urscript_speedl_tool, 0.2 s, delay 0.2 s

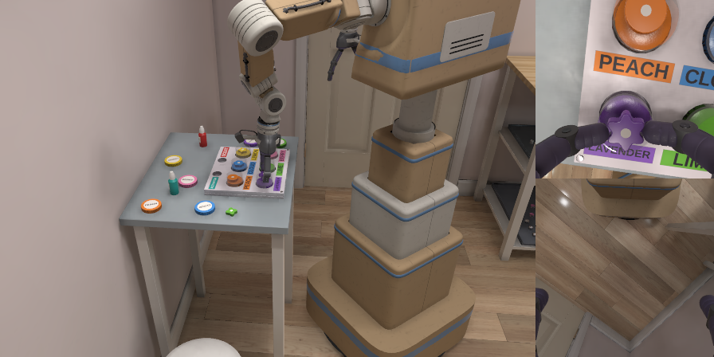R 269 621 1646, 1 100 -2, -84 0 -54, 126, tips 0 -74 146, 0 74 147. L -24 736 1144, -9 100 0, -9 0 100, 25, tips 0 22 130, 0 -20 131. Base. Camera 1559, -1 54 84, 100 2 0

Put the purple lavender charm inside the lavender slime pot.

speedl(in_tool([0.000, 0.000, 0.000, 0.00, 0.00, 0.00]), a=5) # right
rq_move(0) # right
set_thumb([0.000, 0.000, 0.000]) # right
set_index([0.000, 0.000, 0.000]) # right
speedl(in_tool([0.010, -0.009, -0.016, 0.00, 0.00, 0.04]), a=5) # left
rq_move(182) # left
set_thumb([0.000, 0.006, 0.000]) # left
set_index([0.000, -0.006, 0.001]) # left
set_base([0.000, 0.000, 0.00])
